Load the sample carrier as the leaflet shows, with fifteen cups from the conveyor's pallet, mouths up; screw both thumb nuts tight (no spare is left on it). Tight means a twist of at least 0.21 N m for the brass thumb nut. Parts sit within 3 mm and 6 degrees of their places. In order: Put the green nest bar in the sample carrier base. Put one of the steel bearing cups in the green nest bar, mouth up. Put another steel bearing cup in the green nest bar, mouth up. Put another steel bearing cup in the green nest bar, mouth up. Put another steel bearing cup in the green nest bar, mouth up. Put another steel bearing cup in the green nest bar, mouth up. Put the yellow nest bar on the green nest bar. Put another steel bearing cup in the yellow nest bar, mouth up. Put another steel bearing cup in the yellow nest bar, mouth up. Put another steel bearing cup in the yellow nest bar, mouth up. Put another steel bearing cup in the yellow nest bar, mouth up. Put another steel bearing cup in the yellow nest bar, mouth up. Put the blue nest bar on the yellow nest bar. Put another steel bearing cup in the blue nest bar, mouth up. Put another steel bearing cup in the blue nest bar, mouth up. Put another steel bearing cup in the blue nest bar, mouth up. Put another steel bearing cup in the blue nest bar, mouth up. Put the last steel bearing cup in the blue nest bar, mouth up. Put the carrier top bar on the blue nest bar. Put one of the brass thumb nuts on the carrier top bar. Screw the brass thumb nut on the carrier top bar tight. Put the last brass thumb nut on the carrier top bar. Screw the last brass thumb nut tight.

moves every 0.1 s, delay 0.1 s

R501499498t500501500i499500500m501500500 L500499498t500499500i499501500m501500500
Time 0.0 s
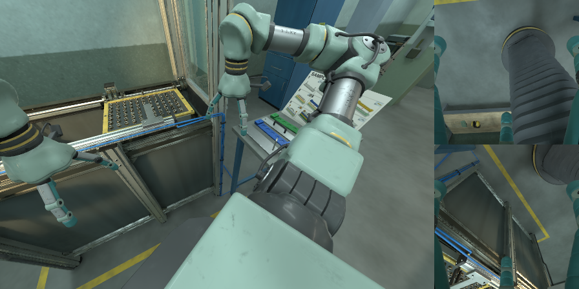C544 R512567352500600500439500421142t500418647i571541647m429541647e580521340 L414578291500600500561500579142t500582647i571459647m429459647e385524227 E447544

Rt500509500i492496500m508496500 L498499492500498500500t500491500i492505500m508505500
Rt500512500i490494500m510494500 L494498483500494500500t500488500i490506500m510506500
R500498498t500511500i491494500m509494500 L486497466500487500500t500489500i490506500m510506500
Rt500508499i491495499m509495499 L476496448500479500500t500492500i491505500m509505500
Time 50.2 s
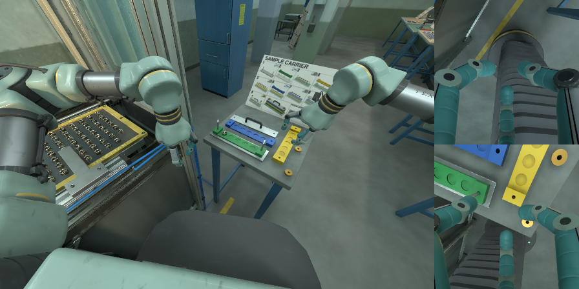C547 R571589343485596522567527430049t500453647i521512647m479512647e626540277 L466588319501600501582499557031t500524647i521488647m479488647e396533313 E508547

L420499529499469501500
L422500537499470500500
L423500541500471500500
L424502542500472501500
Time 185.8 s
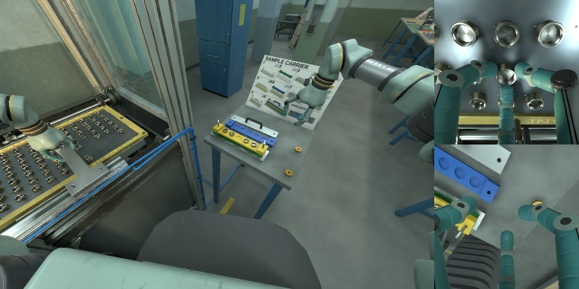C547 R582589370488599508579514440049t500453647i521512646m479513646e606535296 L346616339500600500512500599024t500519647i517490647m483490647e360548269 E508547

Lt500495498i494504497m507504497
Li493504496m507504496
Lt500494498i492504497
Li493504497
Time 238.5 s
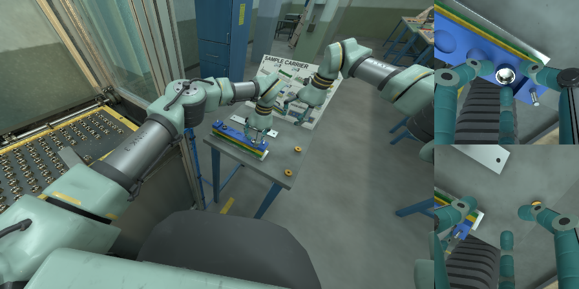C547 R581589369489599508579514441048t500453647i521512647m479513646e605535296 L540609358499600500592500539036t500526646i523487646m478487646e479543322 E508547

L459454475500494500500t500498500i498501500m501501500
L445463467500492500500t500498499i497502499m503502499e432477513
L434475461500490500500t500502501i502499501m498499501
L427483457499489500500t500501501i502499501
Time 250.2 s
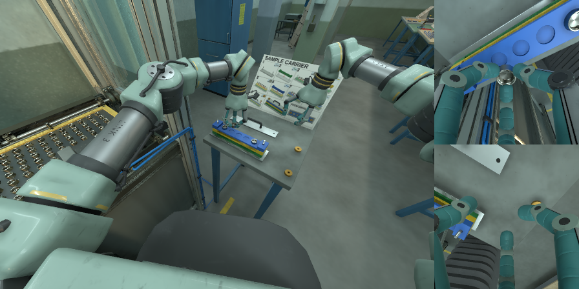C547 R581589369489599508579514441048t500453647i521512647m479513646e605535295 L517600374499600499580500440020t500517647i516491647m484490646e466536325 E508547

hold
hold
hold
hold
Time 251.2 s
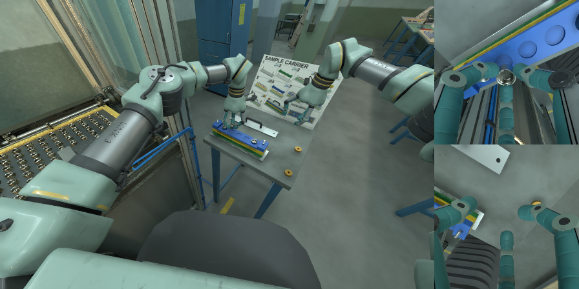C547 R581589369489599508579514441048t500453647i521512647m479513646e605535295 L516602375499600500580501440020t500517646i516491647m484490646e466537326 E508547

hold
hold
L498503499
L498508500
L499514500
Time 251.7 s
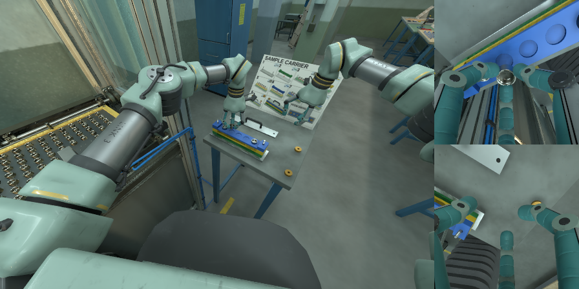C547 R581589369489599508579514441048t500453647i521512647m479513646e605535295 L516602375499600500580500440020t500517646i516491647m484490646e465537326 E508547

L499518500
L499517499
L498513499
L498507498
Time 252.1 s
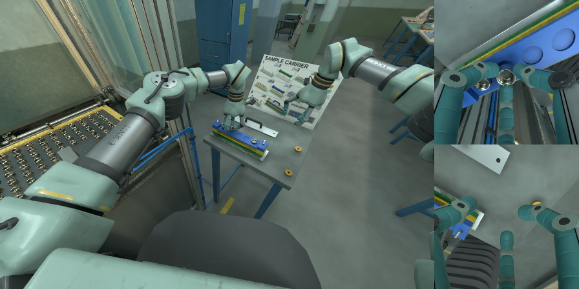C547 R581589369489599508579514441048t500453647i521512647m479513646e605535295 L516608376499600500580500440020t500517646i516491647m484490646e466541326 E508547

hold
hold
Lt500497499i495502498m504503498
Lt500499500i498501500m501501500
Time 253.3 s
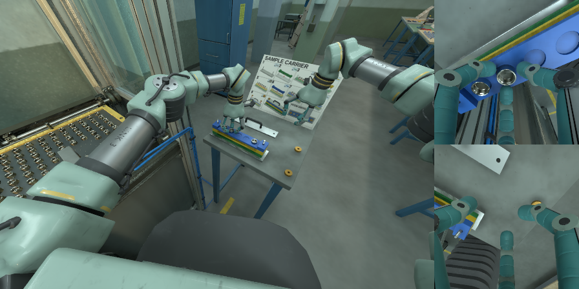C547 R581589369489599508579514441048t500453647i521512647m479513646e605535295 L516610376499600500580500440031t500523646i521488646m479488646e466542326 E508547

L498498498
L498490498
L499479497m501501500
L503463489500499499500t500499500i499500500
L506453478500496499500
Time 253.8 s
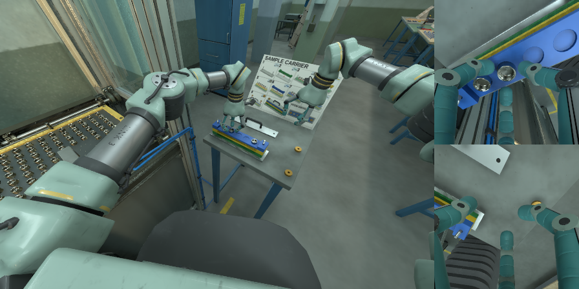C547 R581589369489599508579514441048t500453647i521512647m479513646e605535295 L516606376499600500580501440034t500524646i522487647m478487646e466541326 E508547

L504457462500492500500
L499470448500488500500
L488482439500484500500t500501500
L475488434500481500500e446489502
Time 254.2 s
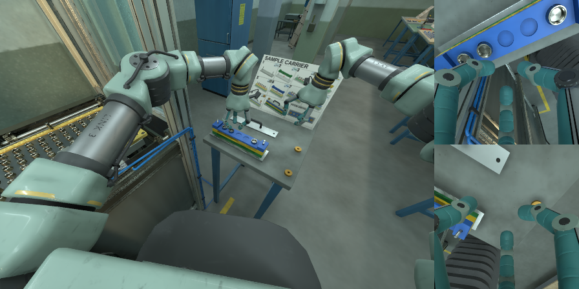C547 R581589369489599508579514441048t500453647i521512647m479513646e605535295 L518594364500600500585500447032t500523646i521488647m479487646e460531326 E508547

L461490431499478500500e439495501
L450491431499476500500e434498498
L442491434499475500500
L435492439499475500500
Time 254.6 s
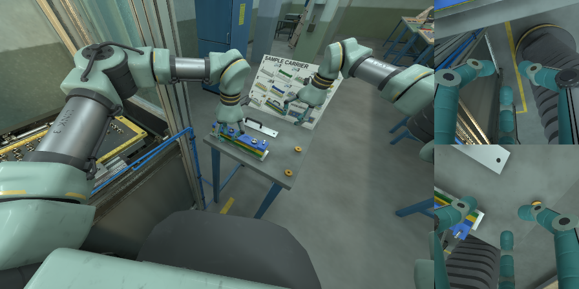C547 R581589369489599508579514441048t500453647i521512647m479513646e605535295 L506591343500600500595500469032t500524646i521488647m479488646e440527326 E508547

L430492445499475500500
L425492450499475500500
L423493455499474500500
L420494462499473500500
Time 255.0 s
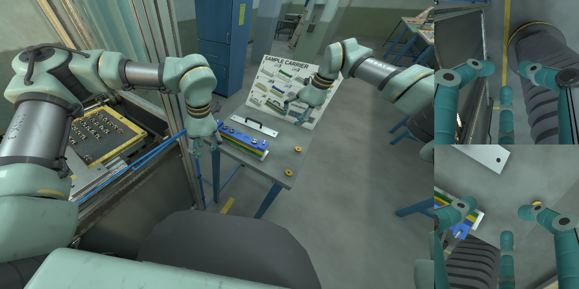C547 R581589369489599508579514441048t500453647i521512647m479513646e605535296 L484589326500600501600500496032t500524646i521488647m479487646e417527321 E508547

L417495474499473500500
L416496492499473500500
L417497510499473501500
L419499525499474501500
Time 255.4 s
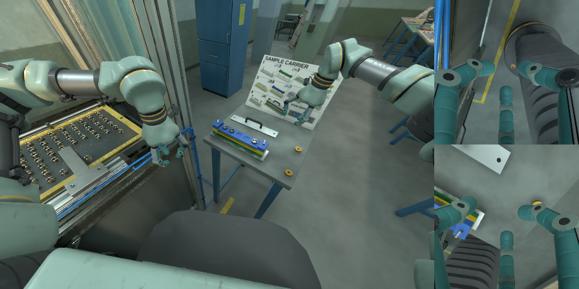C547 R582589370489599508579514441048t500453647i521512647m479513646e605535296 L458588319501600500597499526032t500524646i521488647m479487646e391529308 E508547

L421500534499474501500
L422500539500475501500
L422501541500475501500
L422502541500475501500
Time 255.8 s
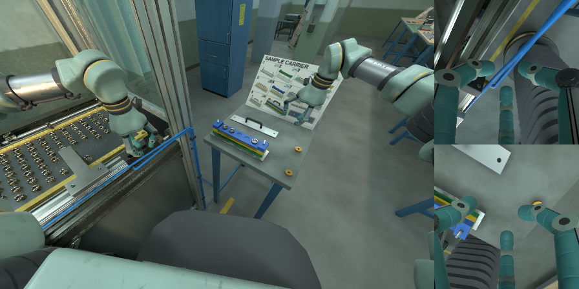C547 R582589370489599508579514441048t500453647i521512647m479513646e605535296 L433588330501600500585499553032t500524646i521488647m479487646e375533293 E508547

L422505541500475501500
L423510541501475501500
L424515541501475501500
L425519541501475501500
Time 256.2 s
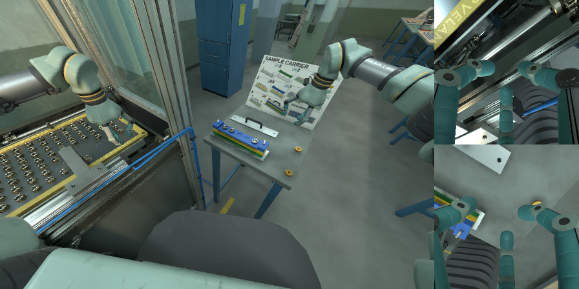C547 R582589370489599508579514441048t500453647i521512647m479513646e606535296 L408590344501600500567499574032t500524646i521488647m479488646e369536285 E508547

L426522541500475501500
L426524540500476501500
L428524539501476501500
L432522534501478502500
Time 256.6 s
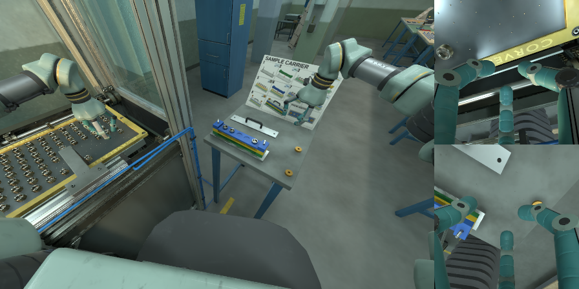C547 R582589370489599508579514441048t500453647i521512647m479513646e606535296 L384597357502600499544500590032t500524646i521488647m479488646e369539287 E508547

L437520529501480502500
L436518515501482502500
L432517498501484501500
L431514474501487501500
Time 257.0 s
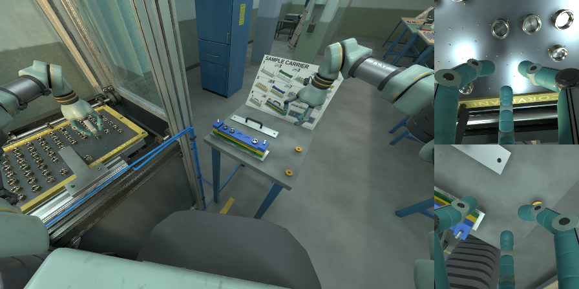C547 R582589369489599508579514441048t500453647i521512647m479513646e606535296 L362604365501600499523500597032t500524646i521488647m479488646e375542295 E508547

L434510454501492501500
L439507440501495501500
L445505436
L455504443500498501500
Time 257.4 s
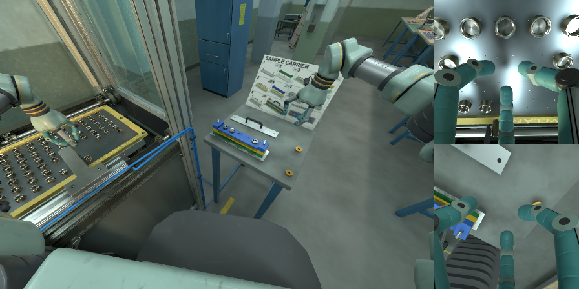C547 R582589369489599508579514441048t500453647i521512647m479513646e606535295 L341608352501600500513500599032t500524646i521488647m479488646e371545289 E508547

L466502455
L480501472
L490499485
hold
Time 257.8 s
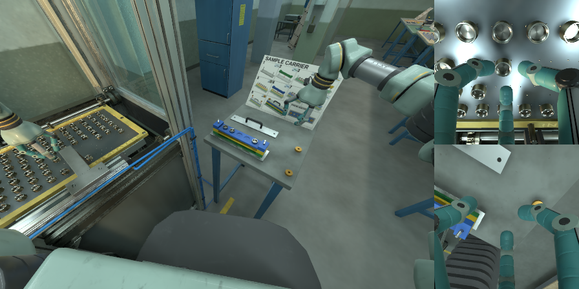C547 R582589370489599508579514441048t500453647i521512647m479513646e606535296 L330610339501600500512500599032t500524646i521488647m479488646e364546277 E508547

L500498497
hold
hold
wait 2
L503498499
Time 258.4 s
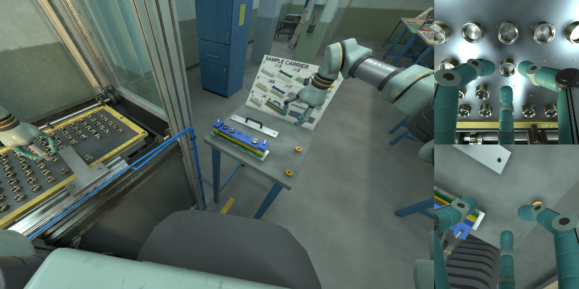C547 R582589370489599508579514441048t500453647i521512647m479513646e606535296 L329610338500600500512500599032t500524646i521488647m479488646e363546276 E508547

L504497499
L504497499
hold
hold
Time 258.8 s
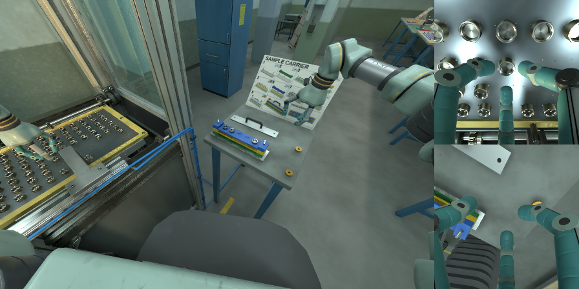C547 R582589370489599508579514441048t500453647i521512647m479513646e606535296 L330610338500600500512500599032t500524646i521488647m479488646e363546275 E508547

L502498498
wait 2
L502501498
L502504498
L502509498
L502513498
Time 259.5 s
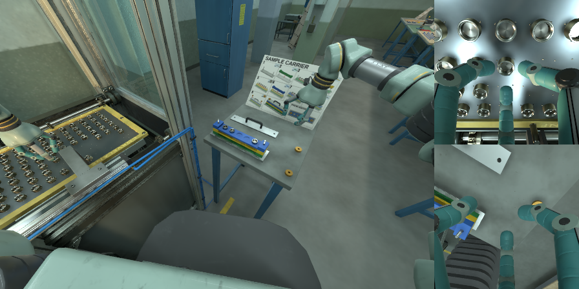C547 R582589370489599508579514441048t500453647i521512647m479513646e606535296 L330611338500600500512500599032t500524646i521488647m479488646e363547275 E508547

L501513498
L502510498
L501505498
hold
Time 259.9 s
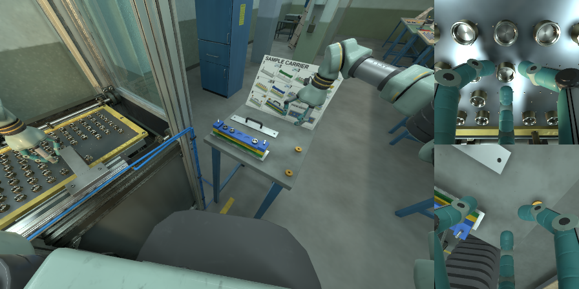C547 R582589370489599508579514441048t500453647i521512647m479513646e606535296 L330615338500600500512500599032t500524646i521488647m479488646e363548275 E508547

hold
hold
Lt500496500i496503499m503502500
Li495503499m504503500
Lt500496500i495503500
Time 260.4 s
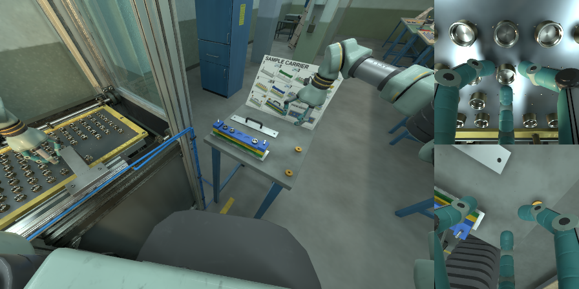C547 R582589370489599508579514441048t500453647i521512647m479513646e606535296 L330616338500600500512500599031t500524646i521488647m480488646e363548275 E508547

Lt500496500i496502500m504503500
Lt500496500i497502500m504502500
Lt500498499i497502498m503502498
Lt500496498i493504497m506504497
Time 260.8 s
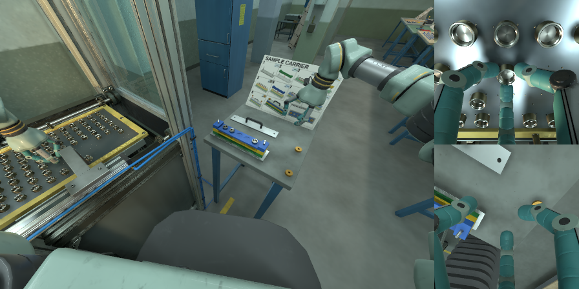C547 R582589370489599508579514441048t500453647i521512647m479513646e606535296 L330616338500600500512500599021t500519647i516491647m484491647e363548275 E508547

hold
Lt500494498m507504497
hold
hold
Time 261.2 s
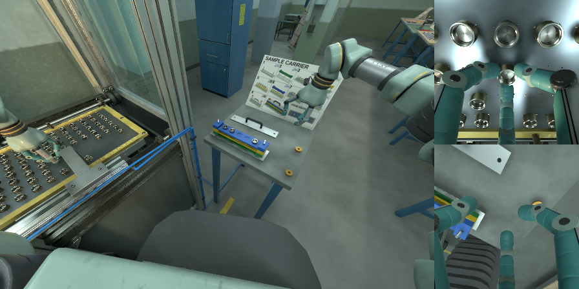C547 R582589370489599508579514441048t500453647i521512647m479513646e606535296 L330616338500600500512500599020t500519646i515491646m484491646e363548275 E508547

L502494499
L502489499
L501484498
L501480498
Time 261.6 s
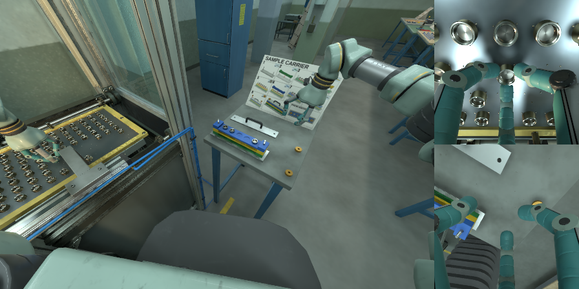C547 R582589370489599508579514441048t500453647i521512647m479513646e606535296 L330614338500600500512500599020t500518646i515491646m485491646e363548275 E508547

L501480498
L502482499
L501487498
hold
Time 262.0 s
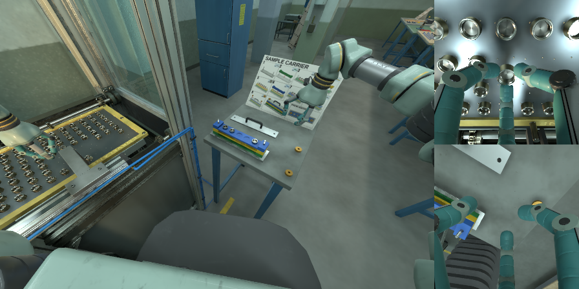C547 R582589370489599508579514441048t500453647i521512647m479513646e606535296 L330609338500600500512500599020t500518646i515491646m485491646e362546274 E508547

L501496498
hold
hold
L509497508
L518496519
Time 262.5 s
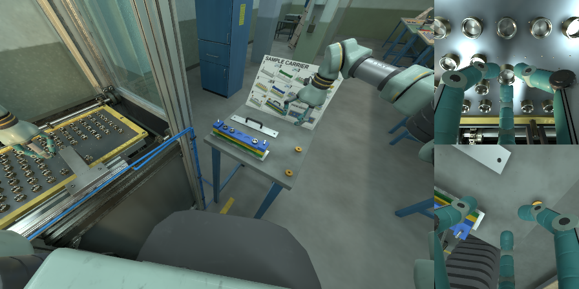C547 R582589370489599508579514441048t500453647i521512647m479513646e606535296 L330608337500600500512500599020t500518646i515491646m485491646e362546274 E508547

L533495536e518495534
L544494550e527494547
L554493560e536494557
L560491562e542494559
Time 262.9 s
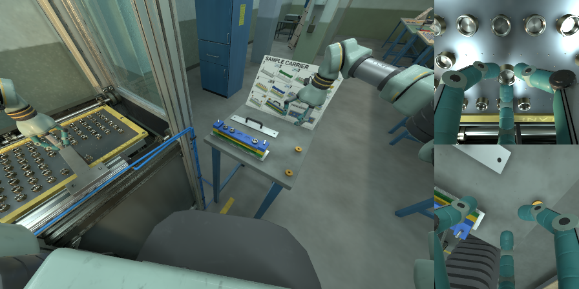C547 R582589370489599508579514441048t500453647i521512647m479513646e606535296 L340607350501600500512500599020t500518646i515491646m485491646e367545282 E508547

L568488550500503500500
L574484533501506500500
L574480508501509500500
L569478487501510500500
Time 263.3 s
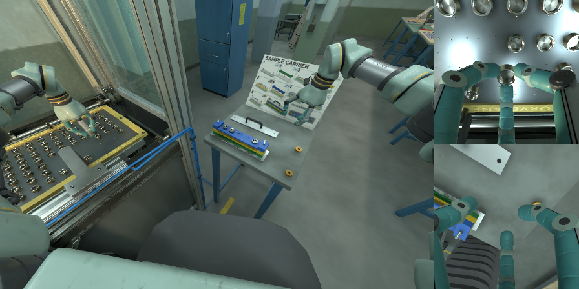C548 R582589369489599508579514441048t500453647i521512647m479513646e606535295 L361604365500600500516500599020t500518646i515491646m485491646e376542295 E508547

L566476472501511500500
L569475463500513500500
L573474459500514500500
L576473457499515500500
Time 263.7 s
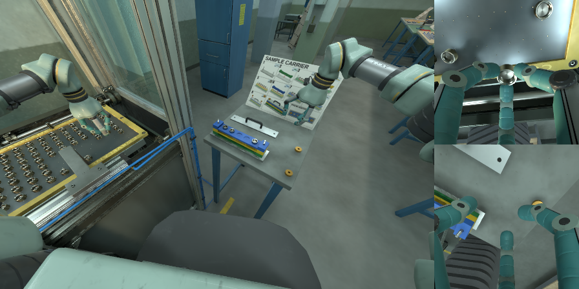C547 R582589370489599508579514441048t500453647i521512647m479513646e606535296 L384597358500600501528499596020t500518646i515491646m485491646e371539289 E508547

L578474456499515500500
L579477455499515499500
L579482454499515499500
L579487454500515499500
